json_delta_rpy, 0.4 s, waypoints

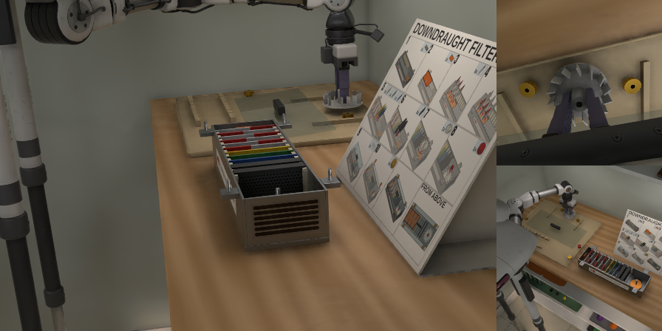R 845 124 845, 1 0 -100, 0 -100 0, 21. Base. Camera 393 -1544 1232, 12 94 -30, 99 -15 -6

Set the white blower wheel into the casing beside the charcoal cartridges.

{"arm": {"position": {"x": -11.6, "y": -26.9, "z": 74.4}, "grip": 0.00}, "base": {"forward": -0.1, "left": 0.0, "turn_left": 0.0}}
